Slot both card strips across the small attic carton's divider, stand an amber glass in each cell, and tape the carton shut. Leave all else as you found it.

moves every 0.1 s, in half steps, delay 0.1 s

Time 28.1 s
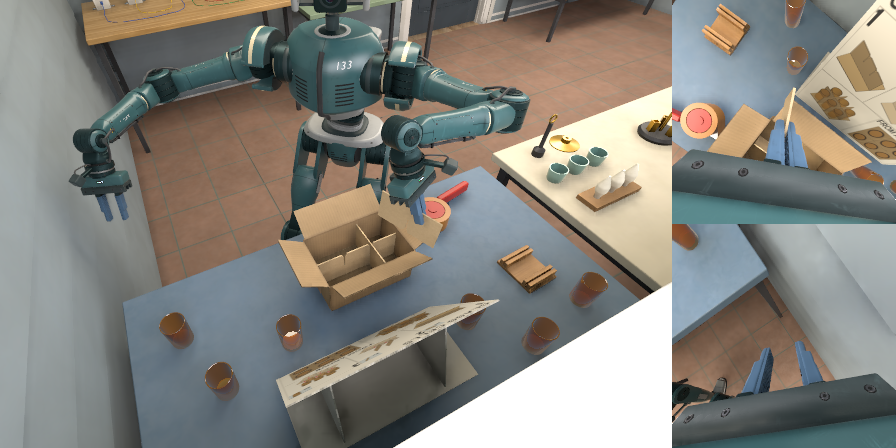C548 R341693428504593463400500490032e360644521 L538661394527594481437502423002e590621441

L389536495501534506500
L390538495501534506500
L395540496501534504500
L409534497501530504500
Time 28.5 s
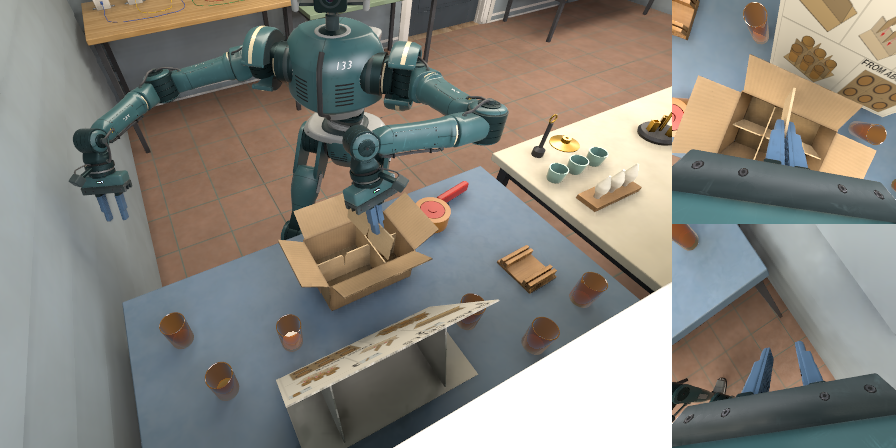C548 R341693428504593463400500490032e360644521 L515669392518595476419501441002e576623433

L430526499501524504500
L459516499500514502500
L484506499
hold
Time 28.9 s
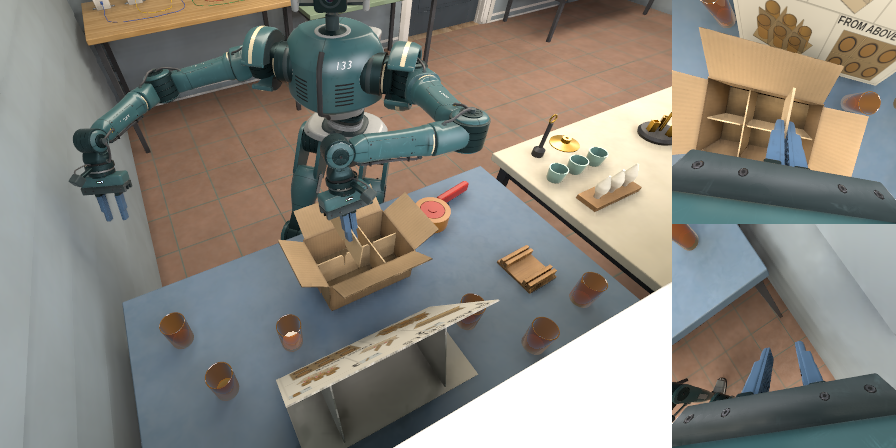C548 R341693428504593463400500490032e360644521 L502674392514596474411500454002e566625429

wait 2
L500500500
hold
L499506496
L499514494
L499522496
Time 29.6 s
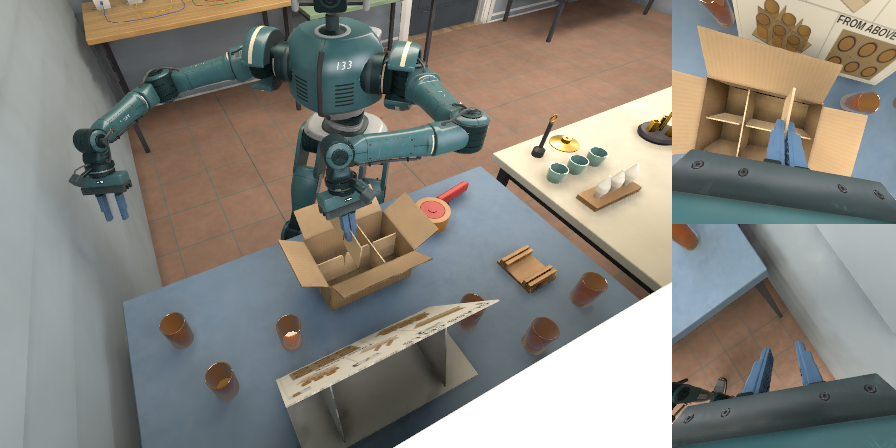C548 R341693428504593463400500490032e360644521 L502674392514596474411500454002e566625429

L500524498
L500526498498500500500e504504501
L502526498
L502524498496500499500
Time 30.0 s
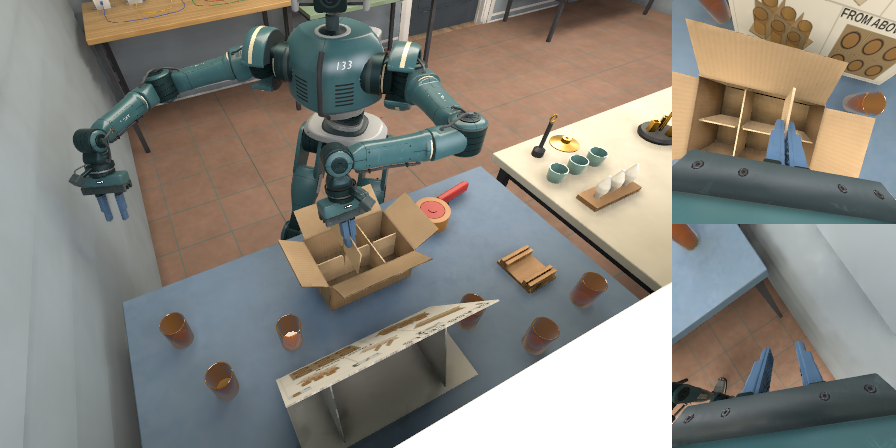C548 R341693428504593463400500490032e360644521 L502679391514596474411500454002e566627429

L500524500493500497500
L497532507489500494500
L494540510486500493500
L494550510486500493500
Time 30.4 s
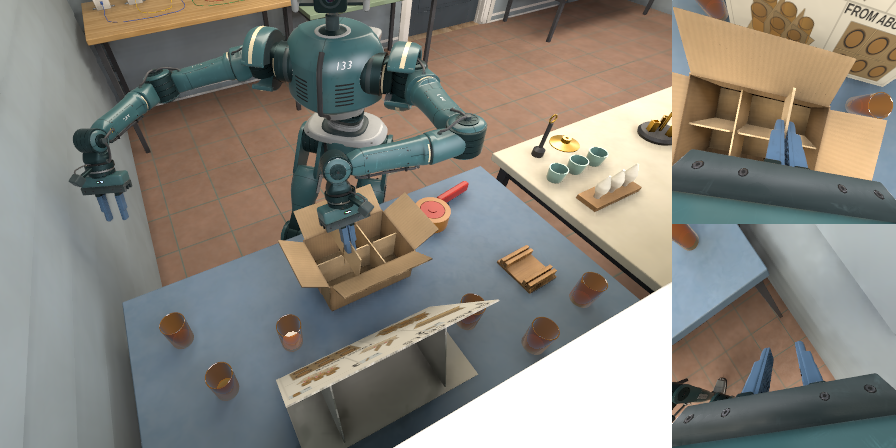C548 R341693428504593463400500490032e360644521 L502685391516594469412499453002e565629428

L495556507490500494500
L498560502
L500558500
L500546500
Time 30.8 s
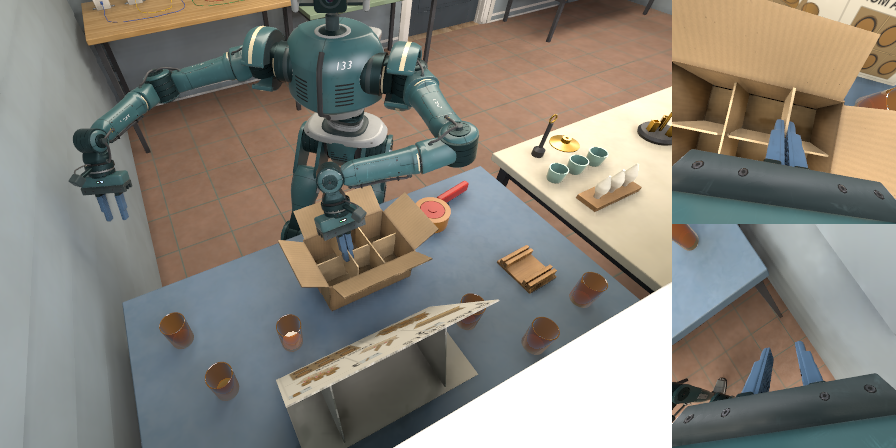C548 R341693428504593463400500490032e360644521 L501696393520591463411500454002e563634428

L498534500
L498522500
L500514500
L500506500
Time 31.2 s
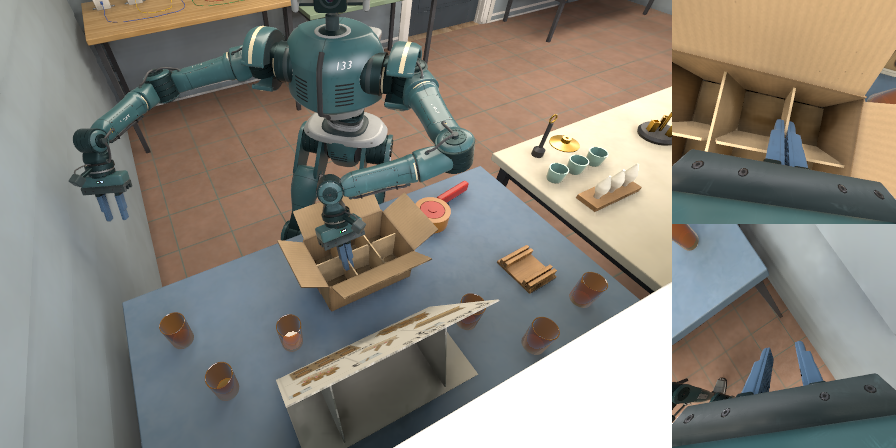C548 R341693428504593463400500490032e360644521 L501704393520591463411500454002e562638428

hold
hold
L500500500500500500518
hold
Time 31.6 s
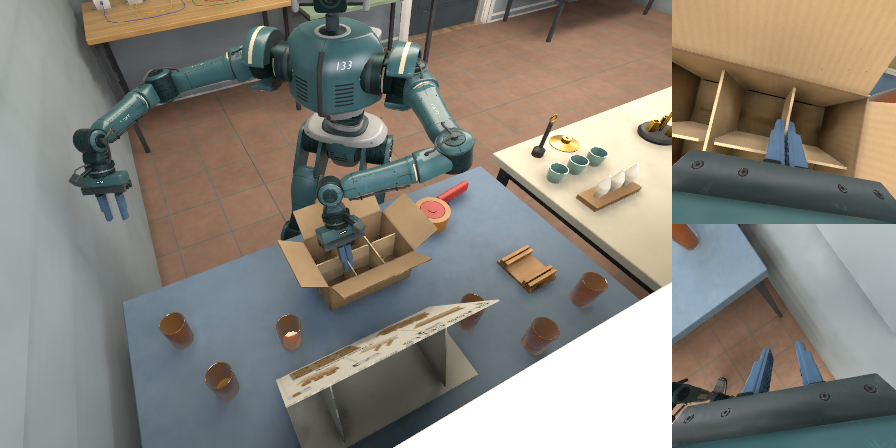C548 R341693428504593463400500490032e360644521 L501705393520591463411500454002e562638428

hold
hold
L500498500
L500478500
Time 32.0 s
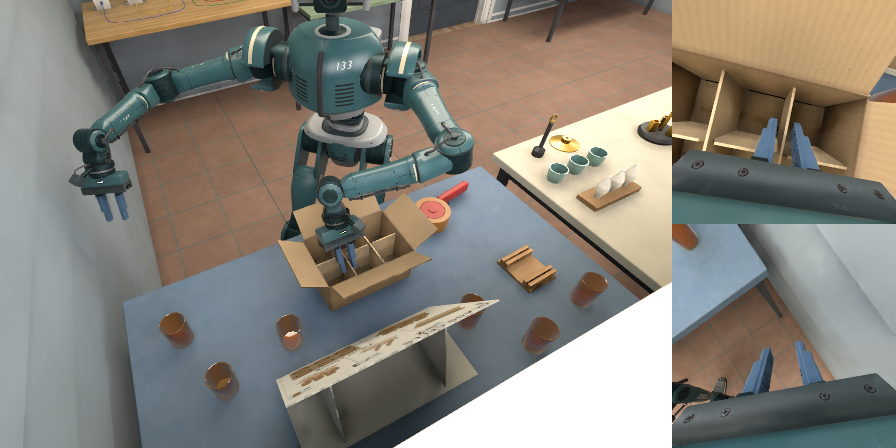C548 R341693428504593463400500490032e360644521 L501705393520591463411500454020e562638428

R498500500 L502456500
L509440496500504500500
L521436491500510500512e530462506
L543436482500522500500
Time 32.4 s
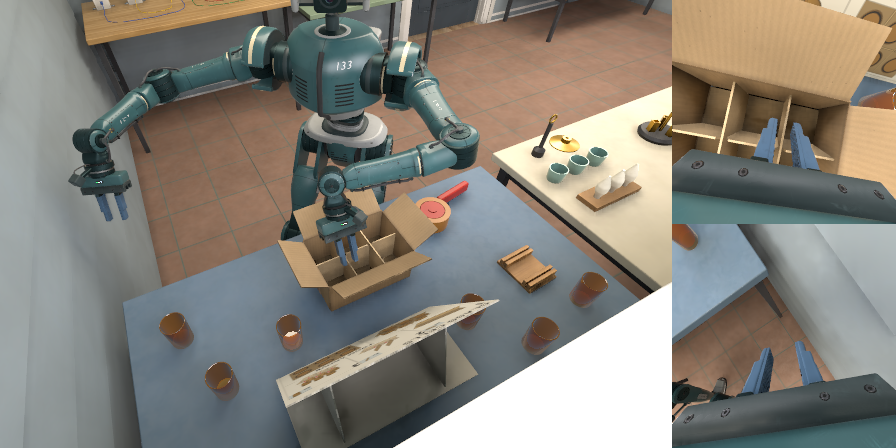C548 R340693428504593463400500490032e360644521 L502695392519591462410500456020e563635428

L564440474502532500500
L575446469502536500500
L579452469502536500500
L581464468502536500500
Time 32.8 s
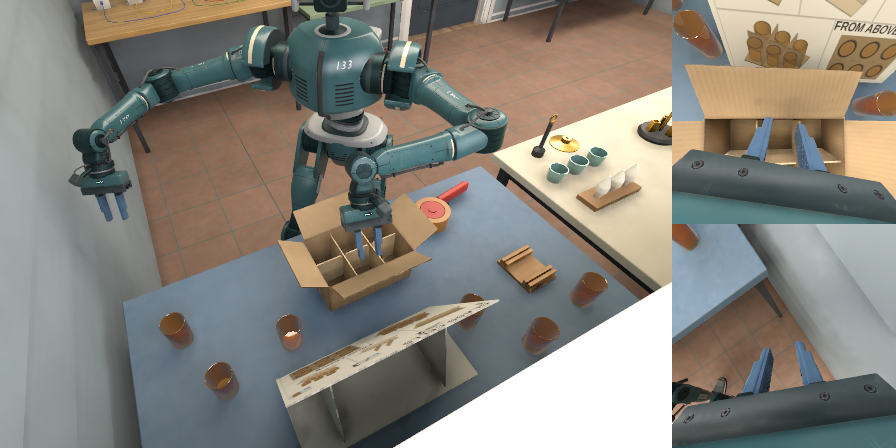C548 R340693428504593463400500490032e360644521 L516683387510591460403500477032e578628433

L585474465502538500500
L588486464502538500500
L591496466502538498500
L591508466502538498500
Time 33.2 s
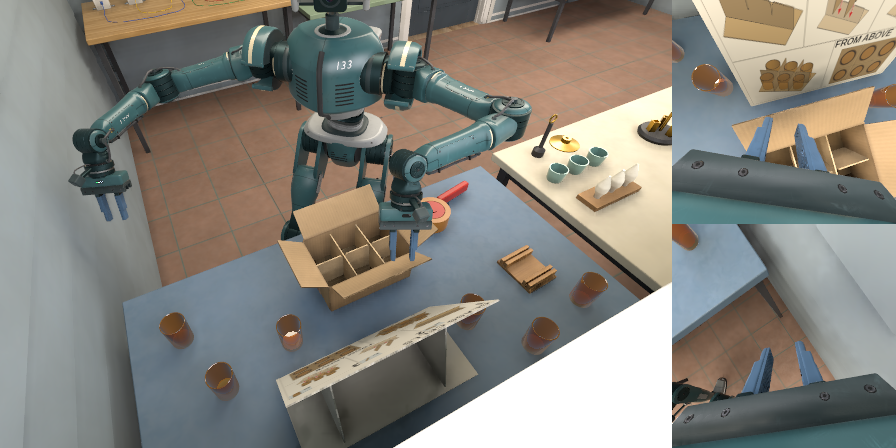C548 R340693428504593462400500490032e360644521 L534678380498592460400500504032e594628444

L587518467502536500500
L585530469502536500500
L582540470502538500500
L576548471502538500500
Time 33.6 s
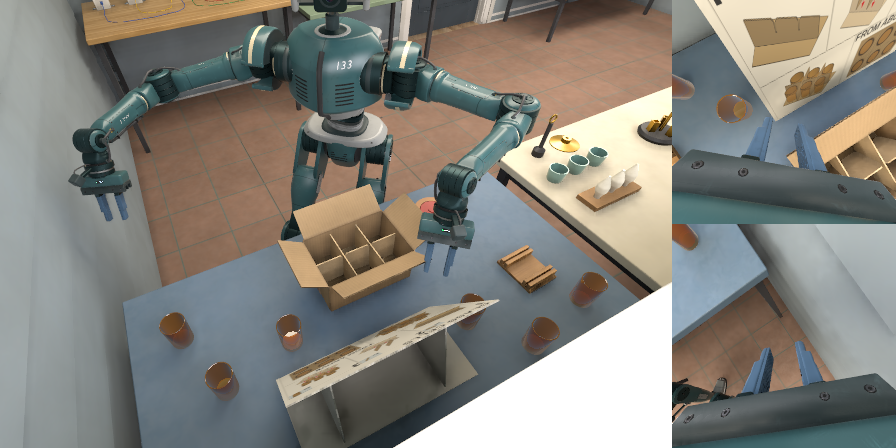C548 R340693428504593462400500490032e360644521 L552683373488592463405500530032e603630452

L568548475502534500500e508508507
L555540482502528500500e502504502
L538528488500520500500
L519516494
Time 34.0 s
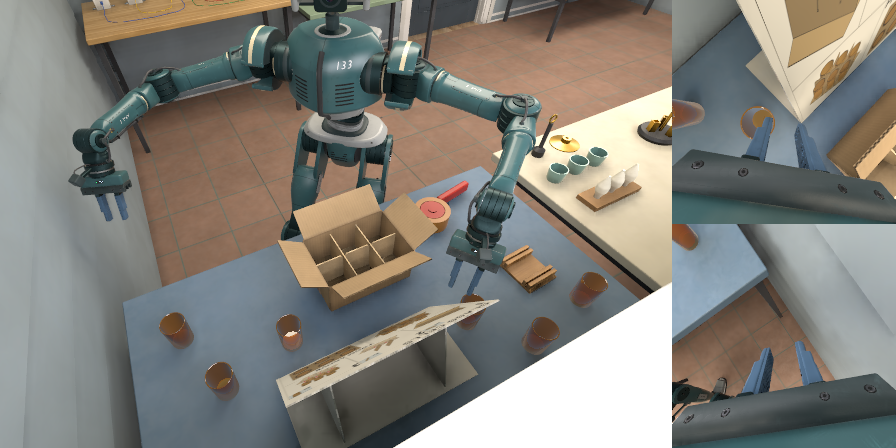C548 R340693428504593463400500490032e360644521 L566692368480593468414499551032e605632454

hold
hold
hold
L502516500500502498489
L504532501
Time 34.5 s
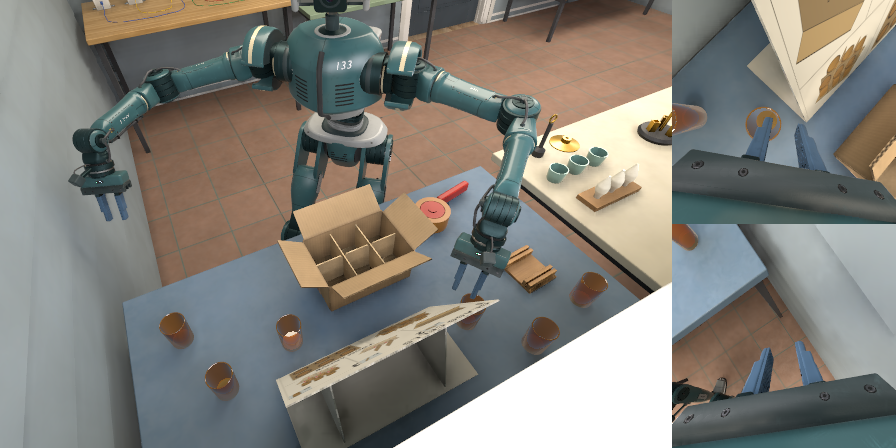C548 R340693428504593463400500490032e360644521 L567693368480592468415500553032e605633454

L504544501
L502546500502500500500
L502542500
L502534500
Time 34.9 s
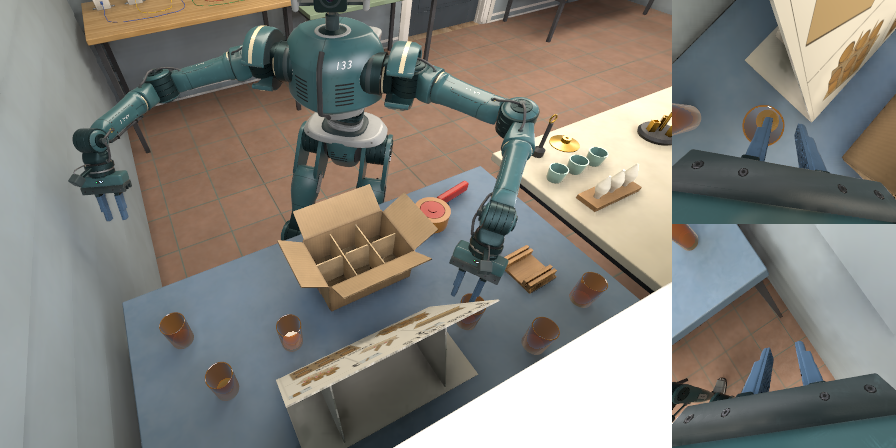C548 R340693428504593463400500490032e360644521 L568701368480593468416500554032e604635454

L500520502500500500471
L500510502
L500504500
L500502500
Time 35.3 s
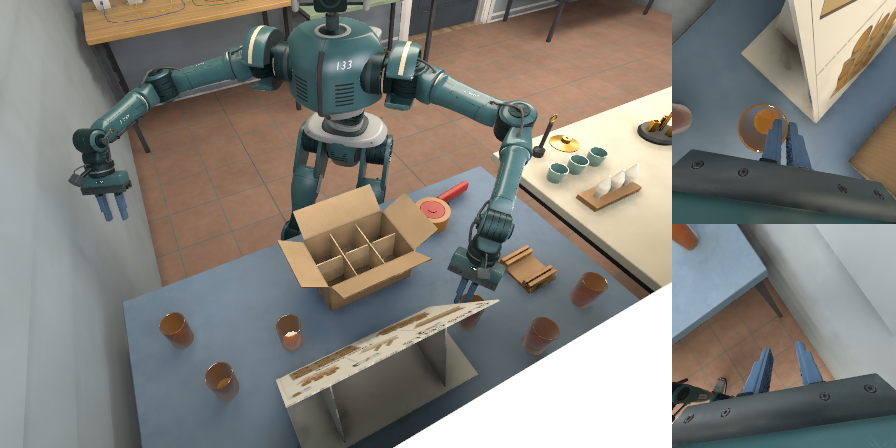C548 R340693428504593463400500490032e360644521 L568706368480593469416500554007e603636453

hold
hold
hold
L500498500
L497480503500498500500
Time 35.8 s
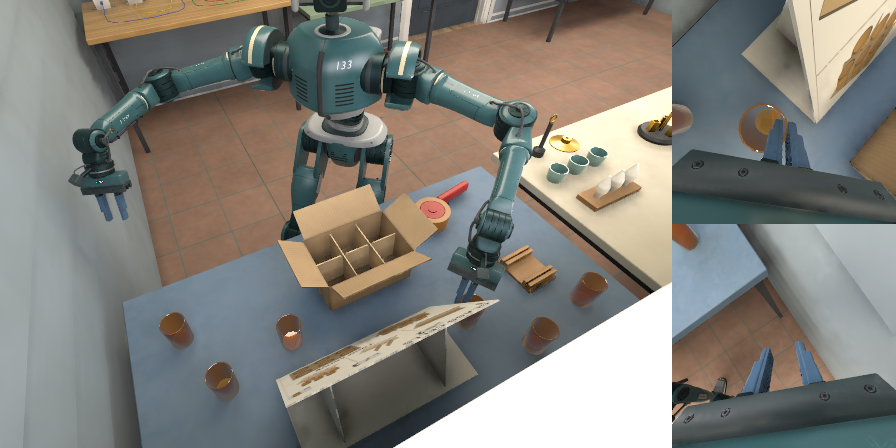C548 R340693428504593463400500490032e360644521 L568706368481593468416501554006e603636453

L493454506
L485424514498496500500
L476408522500492498500
L469400525500492498500
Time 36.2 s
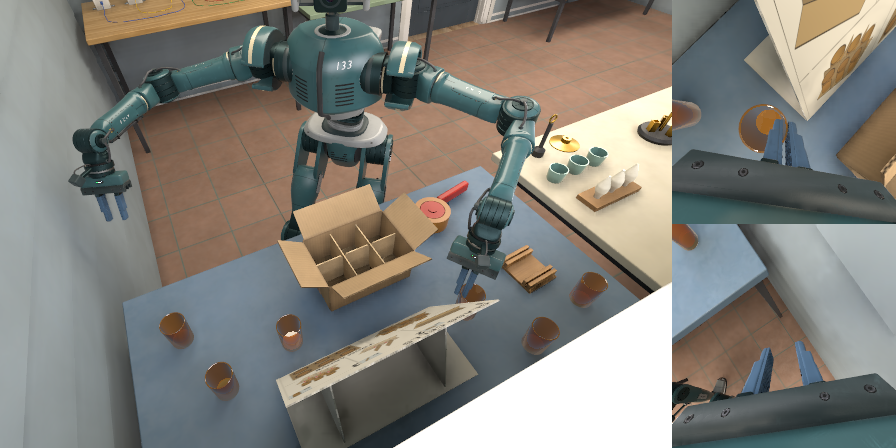C548 R340693428504593463400500490032e360644521 L566695370481593468414501552006e605634455

L469398525500492498500
L469398527500490500500
L466402530500490500500e501476504
L453414539500490498500e498476498
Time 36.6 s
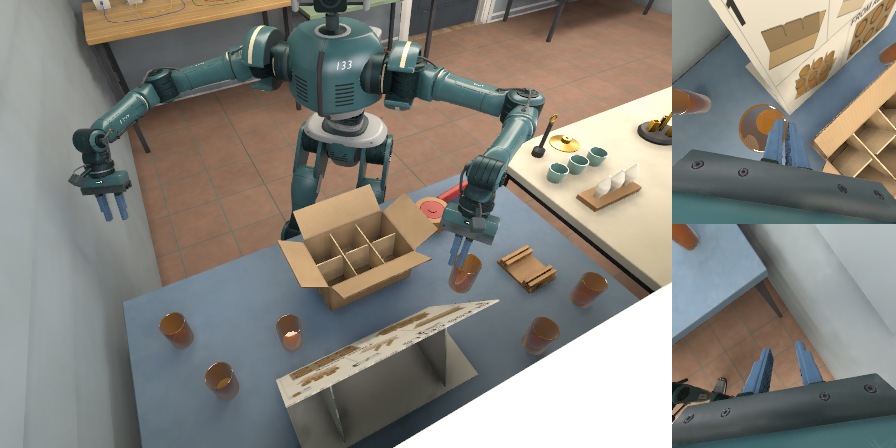C548 R340693428504593463400500490032e360644521 L559674376484593466411501546006e607630457

L439432550500490498500e495480495
L429462560500490498500e492486491
L422488566500492498500e492492490
L420516566500492500500e489496486
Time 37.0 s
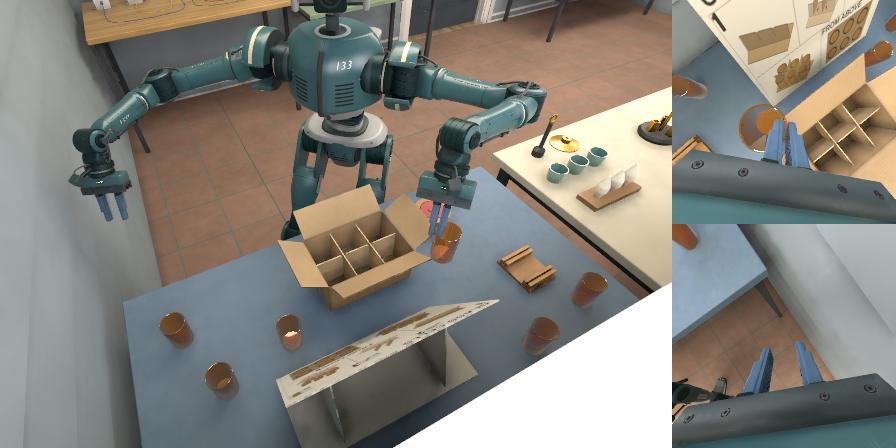C548 R340693428504593463400500490032e360644521 L546662387488593465408503539006e606626457

L424534566500490500500
L431550560500490500500
L440558552500492500500
L455550538500494500500
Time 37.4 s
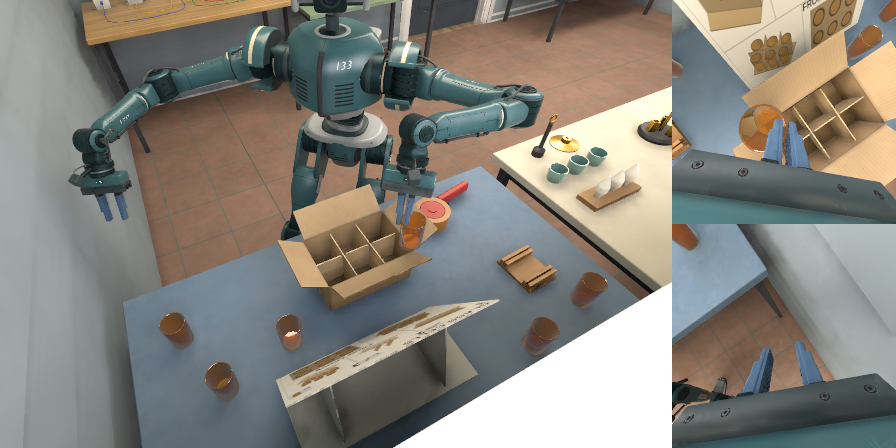C548 R340693428504593463400500490032e360644521 L531670400491593464406504533006e603626453

L469536527
L483518516500498500500
hold
hold
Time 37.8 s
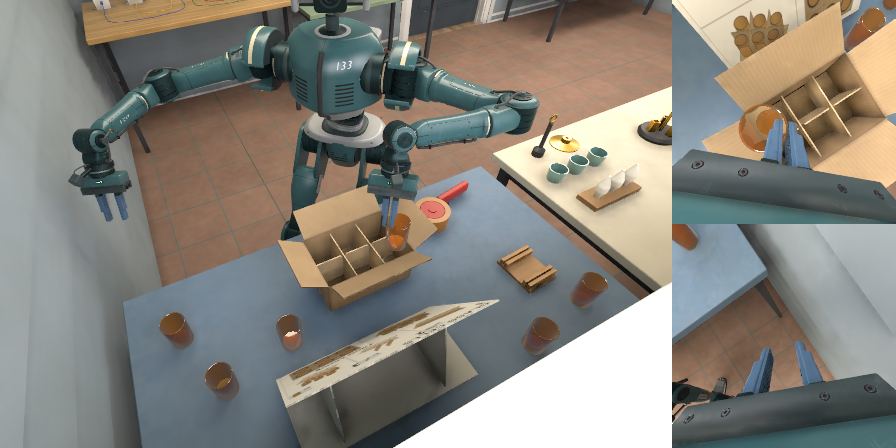C548 R340693428504593463400500490032e360644521 L525677405492593464405504530006e600627449

hold
L497514497
L494532493498502500500
L497544495
L500548498
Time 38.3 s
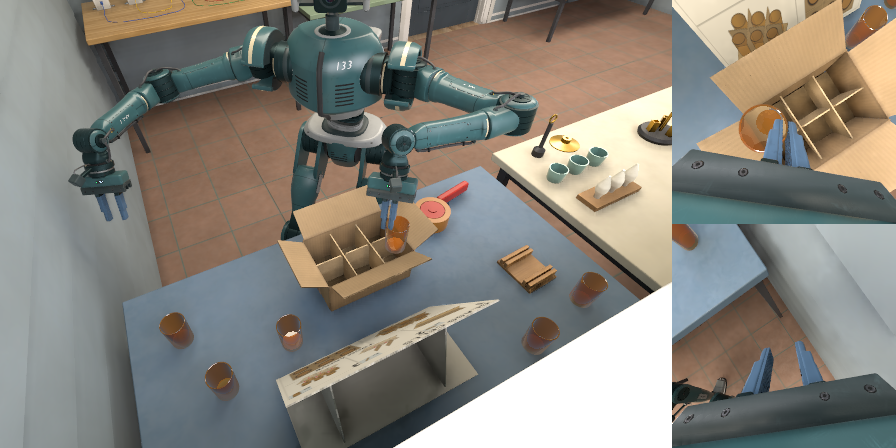C548 R340693428504593463400500490032e360644521 L524680405492593463405504531006e599628449

L500560502e495510497
L500568502
L500558500
L500544500
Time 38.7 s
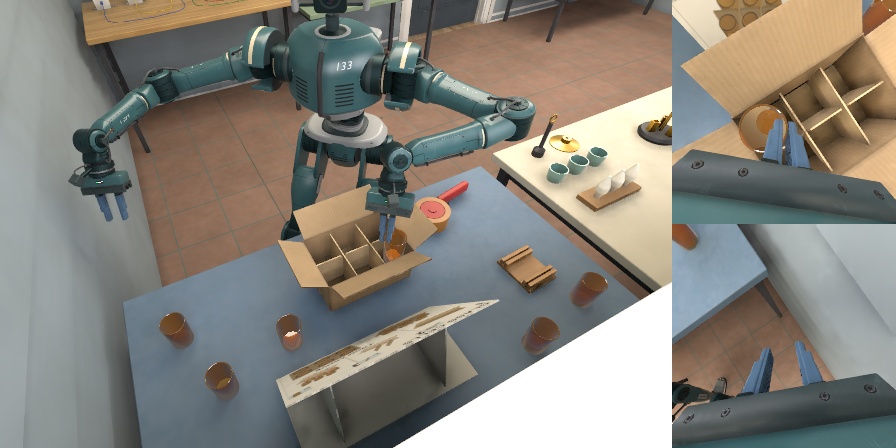C548 R340693428504593463400500490032e360644521 L524692404492592463405504531006e599631448

L500534500
L500530500
L500526502
L500522500
